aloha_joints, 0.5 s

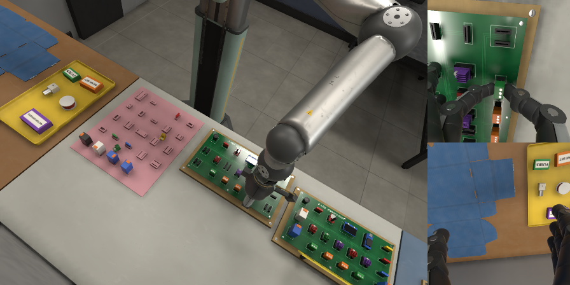R joints -34 137 23 90 -69 37 30, 537 -448 333, 0 0 -100, 0 100 0, 126, tips 0 -75 145, 23 74 147, 0 74 147, -23 74 147. L joints 94 67 -122 86 -66 6 -68, 461 500 43, -8 -1 -100, 100 5 -8, 5, tips 0 13 143, 23 -78 146, 0 -10 145, -23 -78 145. Torso joints 778. Base. Camera 795 484 728, -51 -21 -84, -56 82 13
[1.639, 1.161, -2.122, 1.501, -1.154, 0.097, -1.182, 0.04, 0.000, 0.013, 0.143, 0.023, -0.078, 0.146, 0.000, -0.010, 0.145, -0.023, -0.078, 0.145, -0.589, 2.389, 0.399, 1.566, -1.198, 0.654, 0.530, 1.00, 0.000, -0.075, 0.145, 0.023, 0.074, 0.147, 0.000, 0.074, 0.147, -0.023, 0.074, 0.147, 0.778, 0.000, 0.000, 0.000]

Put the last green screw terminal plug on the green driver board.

[1.637, 1.166, -2.122, 1.506, -1.151, 0.094, -1.182, 0.07, 0.000, 0.016, 0.144, 0.023, -0.078, 0.145, 0.000, -0.012, 0.146, -0.023, -0.078, 0.145, -0.586, 2.387, 0.399, 1.569, -1.199, 0.653, 0.531, 1.00, 0.000, -0.075, 0.145, 0.023, 0.074, 0.147, 0.000, 0.074, 0.147, -0.023, 0.074, 0.147, 0.778, 0.000, 0.000, 0.000]
